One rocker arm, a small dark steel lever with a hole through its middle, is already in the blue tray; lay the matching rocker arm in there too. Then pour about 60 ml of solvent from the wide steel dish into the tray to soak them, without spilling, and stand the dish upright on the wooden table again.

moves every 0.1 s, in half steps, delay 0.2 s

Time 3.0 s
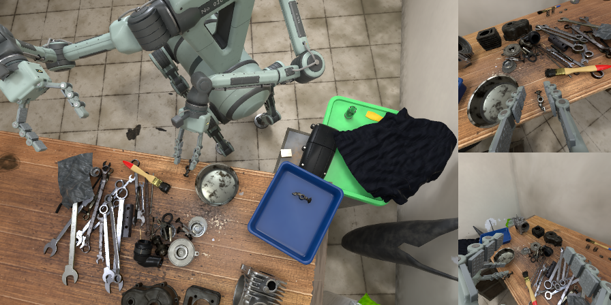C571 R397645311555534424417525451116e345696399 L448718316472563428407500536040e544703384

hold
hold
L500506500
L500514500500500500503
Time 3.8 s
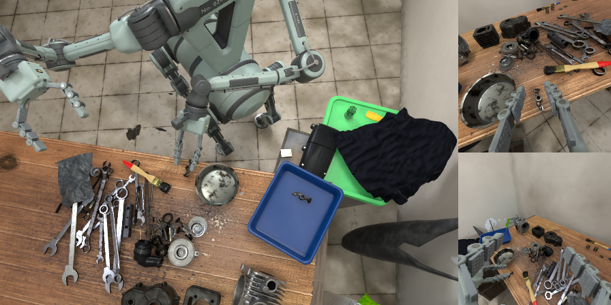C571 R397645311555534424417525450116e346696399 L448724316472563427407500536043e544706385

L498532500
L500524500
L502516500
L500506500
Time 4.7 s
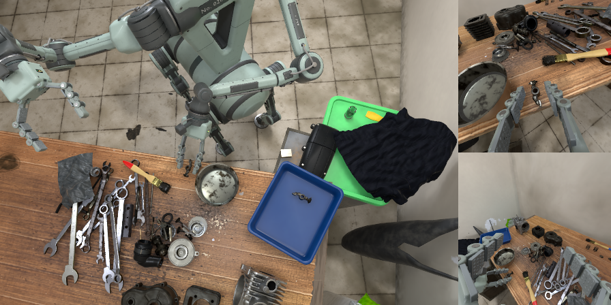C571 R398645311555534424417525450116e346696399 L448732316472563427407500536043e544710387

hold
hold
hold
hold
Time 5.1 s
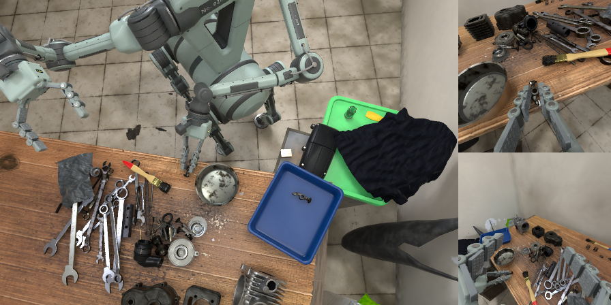C571 R397645311555534424417525450116e346696399 L448732316472563427407500536016e544710387

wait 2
L500486500
L500468500
L502444500
L510426496
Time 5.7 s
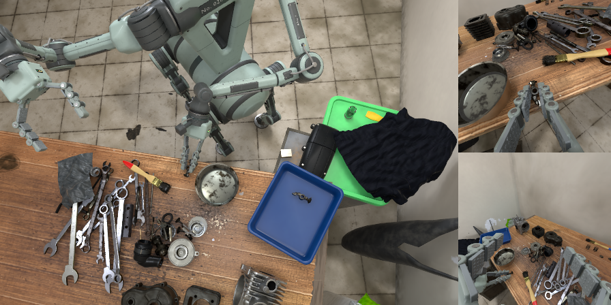C571 R397645311555534424417525450116e346696399 L448730316472563427407500536016e544708387

L534426484500498500500
L562442470500496500500
L584470459500494500500
L594492455500494500500
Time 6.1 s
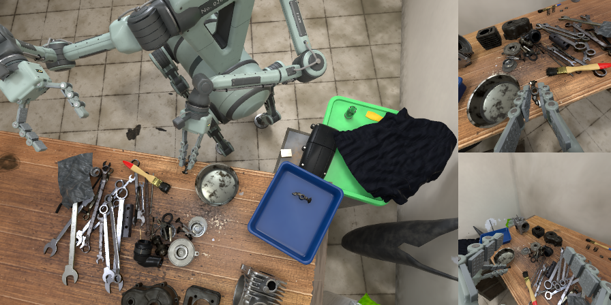C571 R397645311555534424417525450116e346696399 L453715313473563427407500535016e548701385

L596504453500494500500
L598506453498494500500
L598506455498492500500
L598506455500492500500
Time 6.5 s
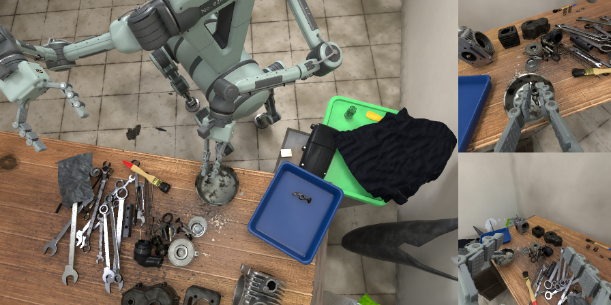C571 R397645311555534424417525450116e346696399 L474713303475563426405500532016e560700390

L596506455500494500500
L598506453500494500500e536488522
L598504455500494500500e532486518
L596504455498494500500e526490516
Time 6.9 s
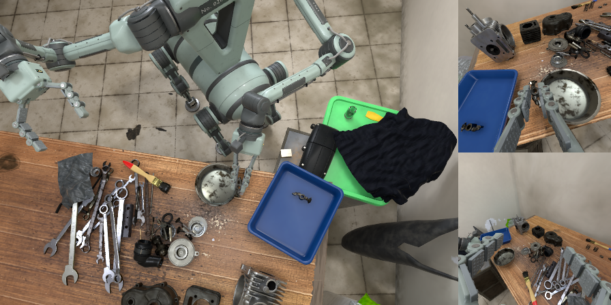C571 R397645311555534424417525450116e346696399 L495715293479563425404500527016e569699396

L596506455498492500500
L596506455500492500500
L590504457500494498500
L582504461500494498500
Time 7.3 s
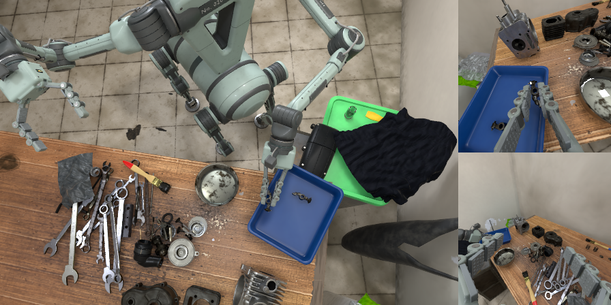C571 R397645311555534424417525450116e345696399 L517716283483563424402499522016e574697399

L560504474
L534502486498498500500
L516500494
L504500498
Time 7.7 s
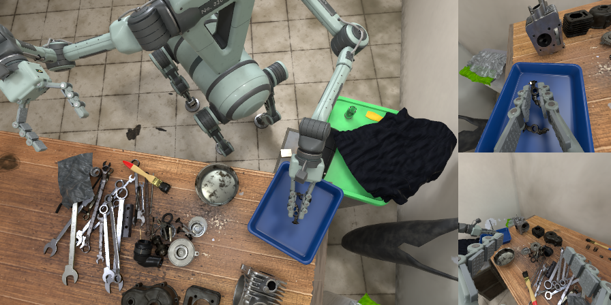C571 R398645311555534424417525450116e345696399 L532717276485563424402500519016e575695399

hold
hold
hold
L498510500
L498522500
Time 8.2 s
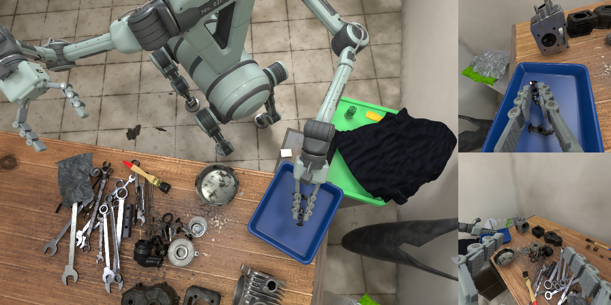C571 R397645311555534424417525450116e346696399 L534717275486563423402500519016e575695399

L500538500
L502548500
L502544500
L500532500
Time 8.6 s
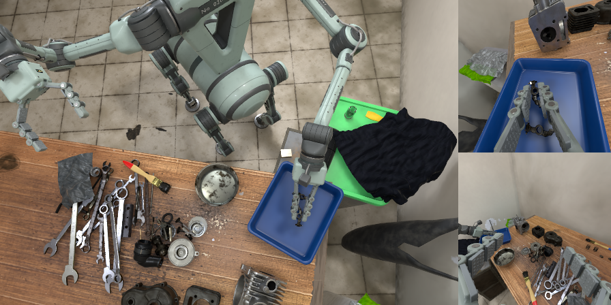C571 R397645311555534424417525450116e346696399 L534725275486563423402500519016e574699400

L500522502
L498518502502500500519
L500510500
L500502500500500500500
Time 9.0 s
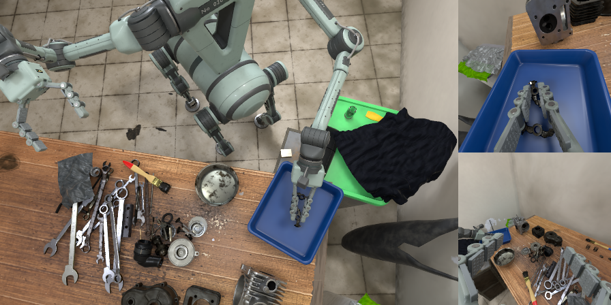C571 R397645311555534424417525450116e345696399 L534731276486563424402500519016e574702401

hold
L500500500
hold
hold
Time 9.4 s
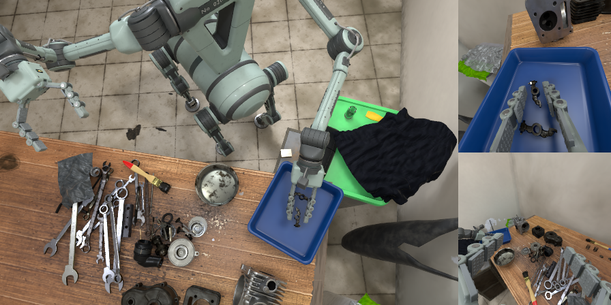C571 R397645311555534424417525450116e345696399 L533731275486563424402500519035e573702401

hold
L500488500
L500472500
L492452502500502502500
L480442506
L452448514500506506500
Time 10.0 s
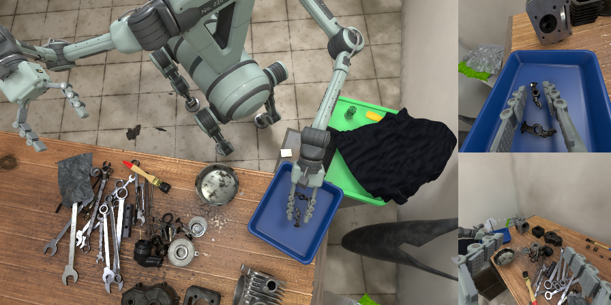C571 R397645311555534424417525450116e345696399 L533727275485563424402500519035e574699400

L424462523500512512500
L410482527500514514500
L402496529500516514497
L400502529500516514500
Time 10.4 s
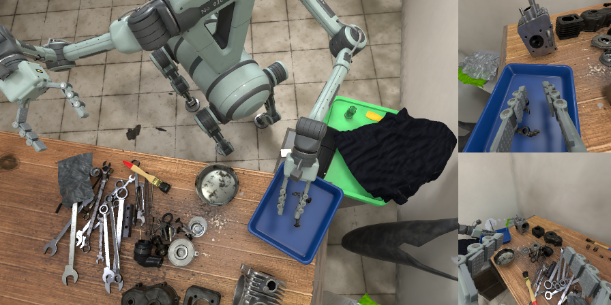C571 R397645311555534424417525450116e345696399 L521716279477562425403494525035e573698399

L402502529500516514500
L408502529500516514500
L418502525500514512500
L442500516500510510500
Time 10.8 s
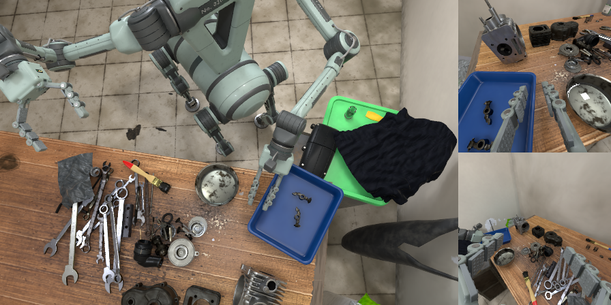C571 R397645311555534424417525450116e346696399 L499717286462558428408484536032e569703397

L466502510500506506500
L484500504
L494500502
hold
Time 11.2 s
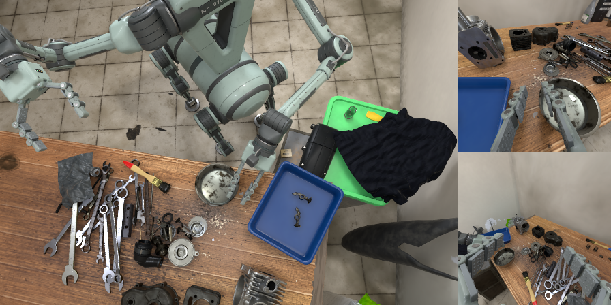C571 R398645311555534424417525450116e345696399 L488717289454556431412479542032e566705397

hold
L500508502
L496516502
L494526504e500508504
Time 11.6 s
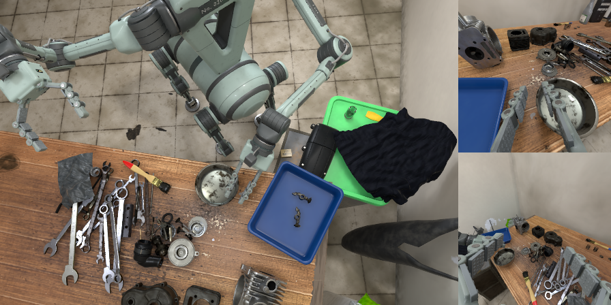C571 R397645311555534424417525450116e345696399 L488717289454556431412479542032e566706397

L492534506
L492538506
L492536504
L494528502
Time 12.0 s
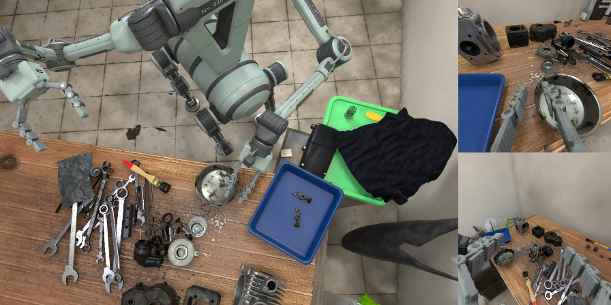C571 R397645311555534424417525450116e345696399 L486723290454556431412479542032e566709398

L496520500
L498510500
hold
hold
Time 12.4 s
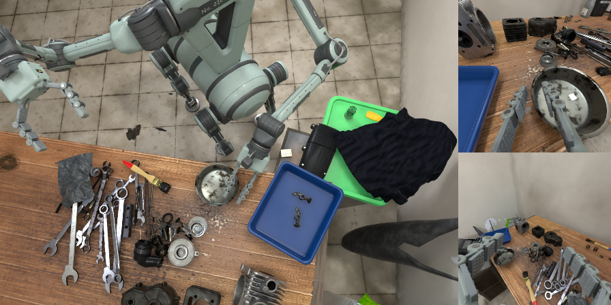C571 R397645311555534424417525450116e345696399 L485729291454556431412479542032e565711399

L500500502500500500468
hold
L500500500
hold
hold
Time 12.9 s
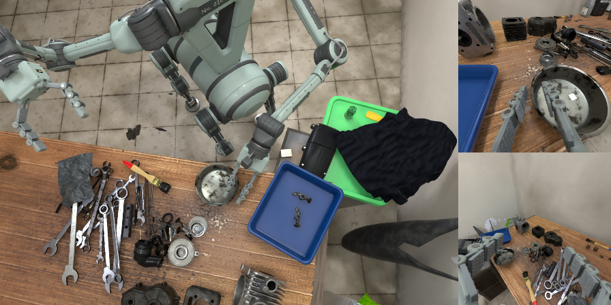C571 R397645311555534424417525450116e345696399 L485729291454556431412479542032e565711399

hold
hold
hold
hold
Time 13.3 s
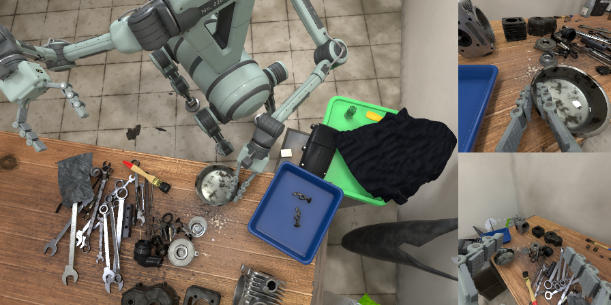C571 R397645311555534424417525450116e345696399 L485729291454556431412479542009e565711399

L500500500500500500500
hold
hold
L500490500
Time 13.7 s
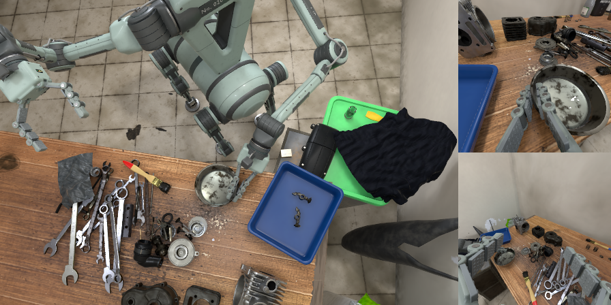C571 R397645311555534424417525450116e345696399 L485729291454556431412478542008e565711399

L500478500
L500458500
L504440498
L520432494500498500500
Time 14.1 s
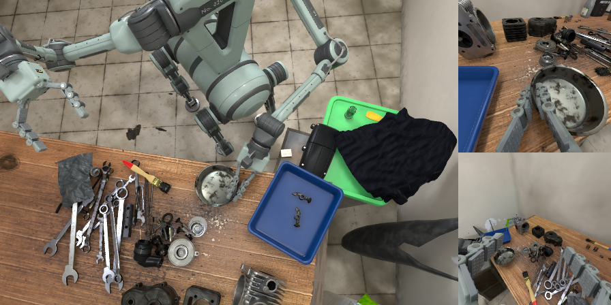C571 R397645311555534424417525450116e345696399 L485724291454556431412479542008e565709398

L540438488500498498500
L566458480496496496500
L584480475496494494500
L594492471496492494500
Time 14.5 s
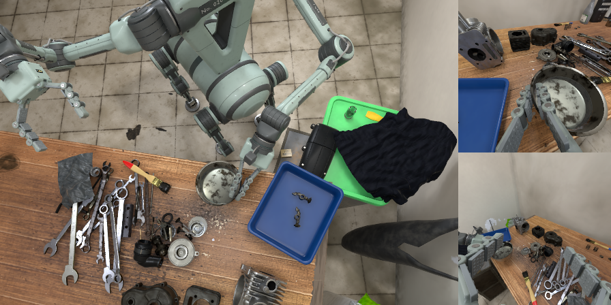C571 R397645311555534424417525450116e346696399 L491712289456556430411480541008e569702397

L594494471496492494500
L596498471494492494500
L596496471494494492500
L596496471496494492500
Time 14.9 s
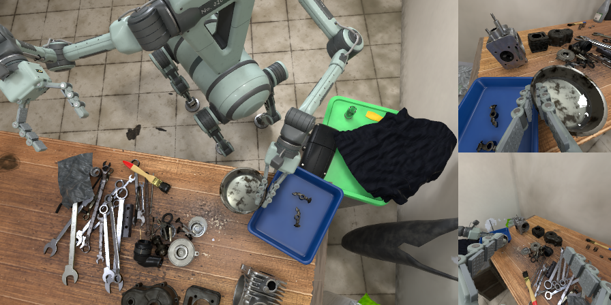C571 R397645311555534424417525450116e345696399 L512711283462556426408486537008e574699400

L594496473496492494500
L596498473496492494500
L592496473496492492500
L580496475496494494500
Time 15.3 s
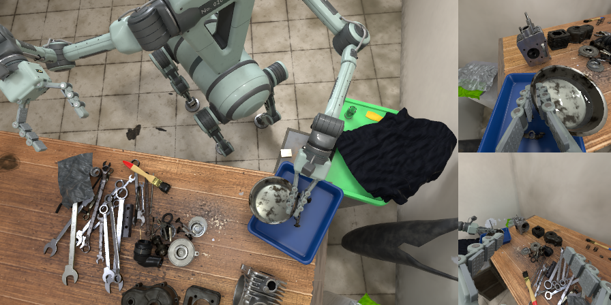C571 R397645311555534424417525450116e345696399 L533711276469555423406493532008e578697402

L566496480496494496500
L546498486496496496500
L528498494498498498500
L512498498500498500500
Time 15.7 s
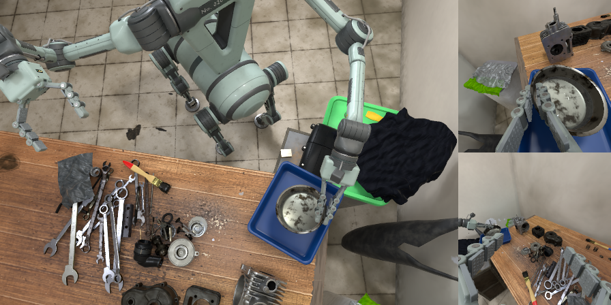C571 R398645311555534424417525450116e345696399 L550710271475554420404498529008e578695402

hold
hold
hold
L500500500
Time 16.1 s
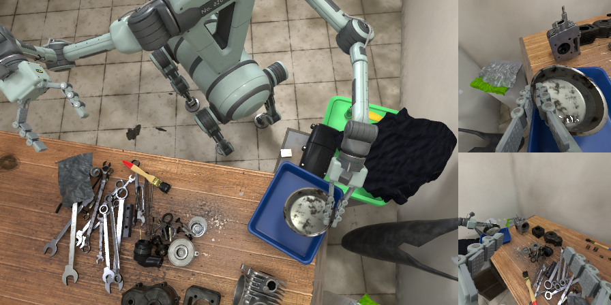C571 R397645311555534424417525450116e345696399 L552710271476554419404499528008e578694402

hold
L500496502498498498500
L496492504496496494500
L494488504494496492500
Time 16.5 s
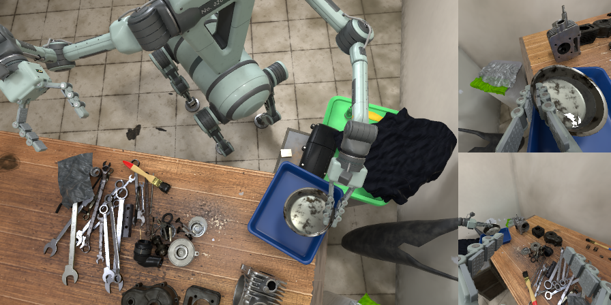C571 R398645311555534424417525450116e345696399 L552710270476554419404499528008e579694403

L494488504492498486500
L494488504492500484500
L494490504492500484500
L494492502492500484500
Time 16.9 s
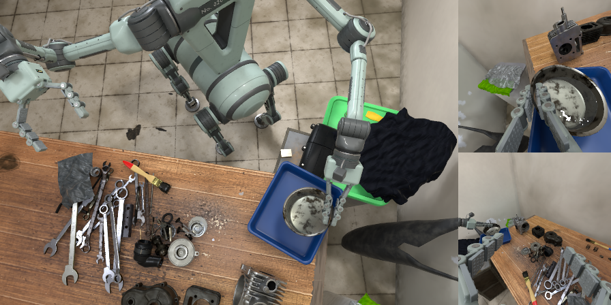C571 R398645311555534424417525450116e345696399 L551708271483552416404510525008e580694404

L494492502492500484500
L492492504494500484500
L492492504494502486500
L492490504494502488500
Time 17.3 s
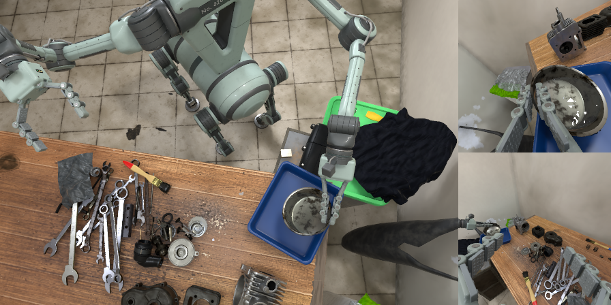C571 R398645311555534424417525450116e345696399 L550706272490548413406524524008e581694405

L492492504494500488500
L492492504494500488500
L492494504496500490500
L496496504496500492500e502496500
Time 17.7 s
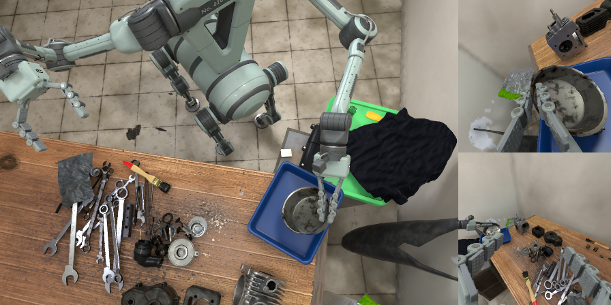C571 R397645311555534424417525450116e345696399 L548704273494545411409535523008e581695405

L494496502496500494500
L498496502498500496500
L498498502500500498500
hold
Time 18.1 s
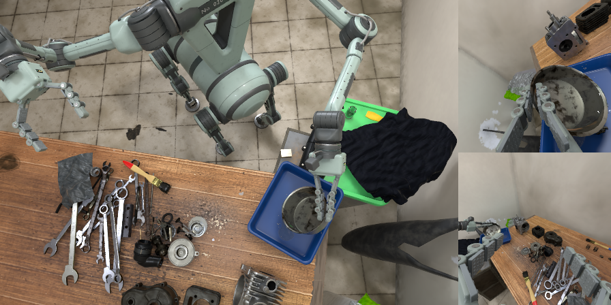C571 R398645311555534424417525450116e346696399 L547703273497542409411541522008e581694405

hold
L500500498500500504500
L504502498502500508500
L510508496508500516500
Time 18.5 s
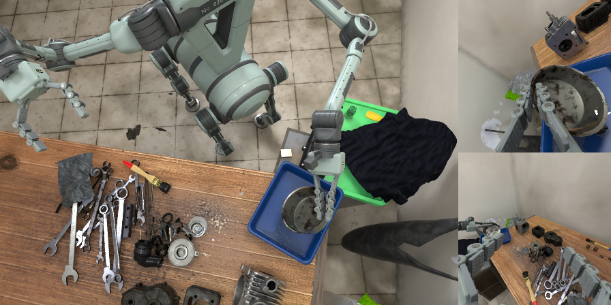C571 R398645311555534424417525450116e346696399 L547703273497542409412541522008e581694405

L516512494512500522500
L514512494512500526500
L512510494512500528500
L510508496510500524500
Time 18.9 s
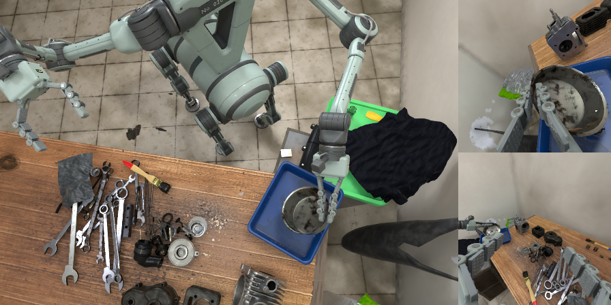C571 R397645311555534424417525450116e346696399 L549706272491547412407528524008e581693405

L506506498506500516500
L502504498504498510500
hold
hold
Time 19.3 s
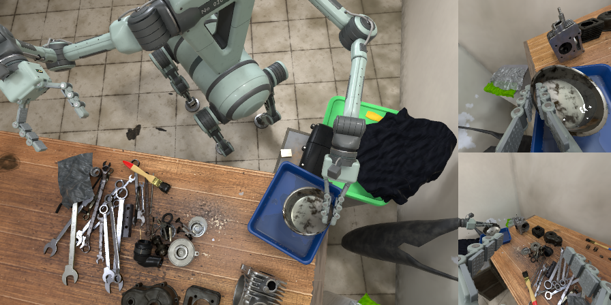C571 R398645311555534424417525450116e346696399 L551707271484551416404511526008e580693404

hold
L490500504502502502500
L476500508502502504500
L454498514504504508500
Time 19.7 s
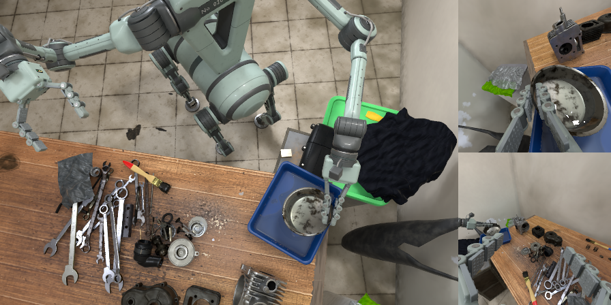C571 R398645311555534424417525450116e346696399 L550708271484552416404510525008e580693404

L432498520506506510500
L414498525508508512500
L404500529508508514500
L400498529508508516500
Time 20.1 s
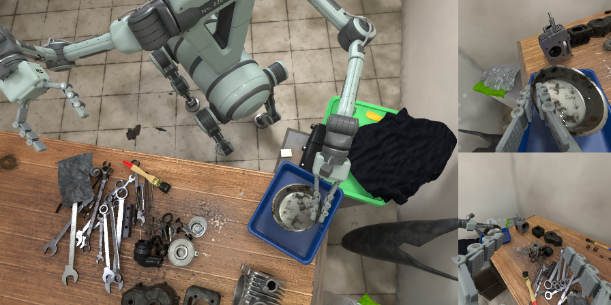C571 R398645311555534424417525450116e346696399 L539707275478553418404504529008e579694403

L402498529510508516500
L400498529510510516500
L400498529508510516500
L402498531508508514500
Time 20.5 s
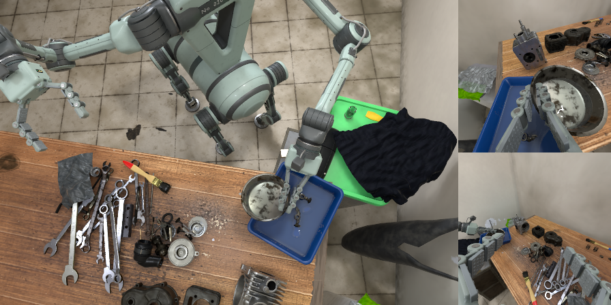C571 R398645311555534424417525450116e345696399 L517707281467556424407491534008e575697400

L404500531508508514500e476504480
L406508527508508514500
L420520523508508514500
L446542516
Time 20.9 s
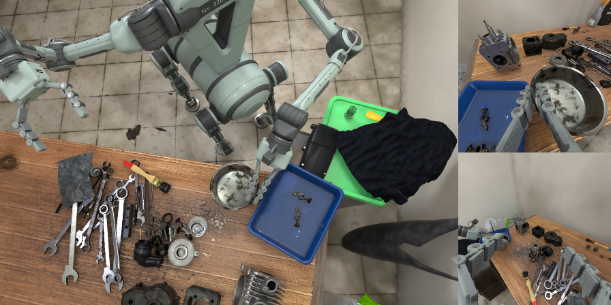C571 R397645311555534424417525450116e345696399 L495707288456556430410479539008e569699396

L474562508502502504500
L492570504
L498564502
L502548500
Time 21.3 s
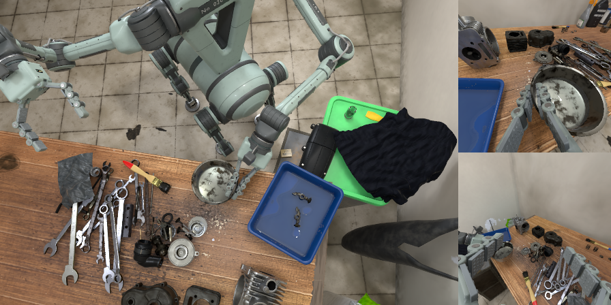C571 R397645311555534424417525450116e345696399 L485718291451556433413473541008e566706397

L500532500
L500520500
L500514500
hold
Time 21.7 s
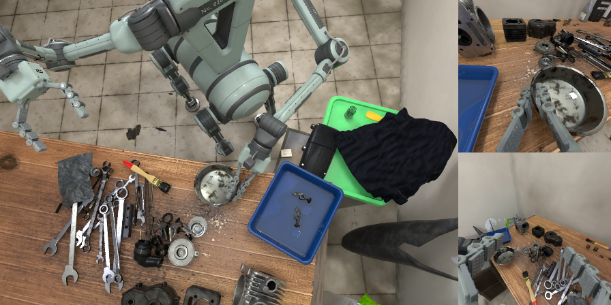C571 R397645311555534424417525450116e345696399 L485728291451556433413473541008e565710399

hold
hold
L500500500500500500524
hold
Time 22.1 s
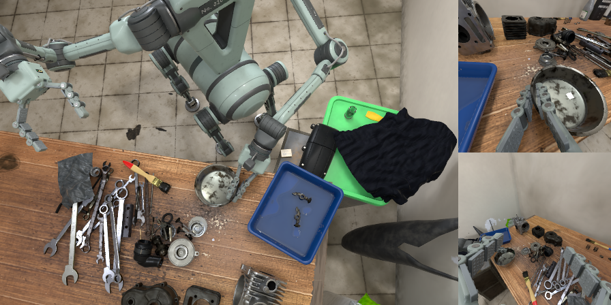C571 R398645311555534424417525450116e345696399 L485729291451556433413473541008e565711399

hold
hold
hold
hold
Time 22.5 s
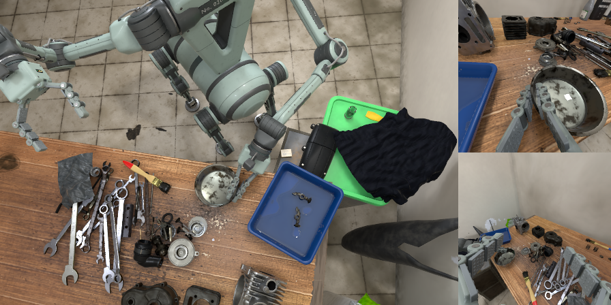C571 R397645311555534424417525450116e345696399 L485729291451556433413473541010e565711399

hold
hold
L502494500
L504484500
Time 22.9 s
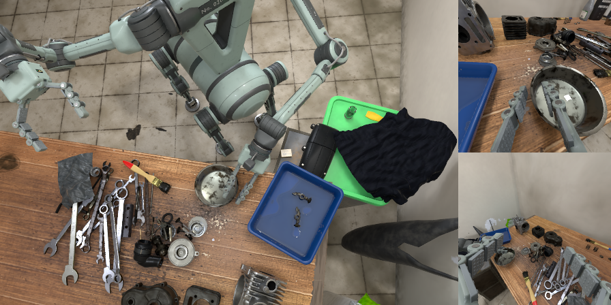C571 R397645311555534424417525450116e345696399 L485729291451556433413473541032e565711399

L506466498
L510444496
L512428502500500500533
L512420516
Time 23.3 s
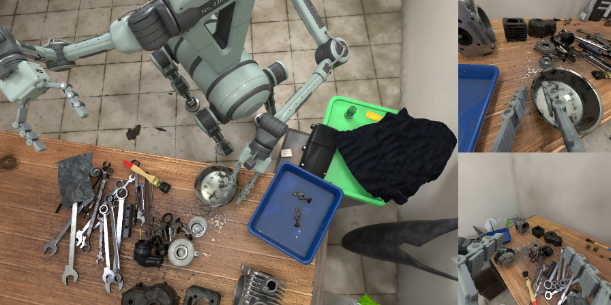C571 R397645311555534424417525450116e345696399 L486724290451556433413473541032e566707398

L508420528500500500540
L506426534500500500540
L504442530500500500540
L500462522500502500540
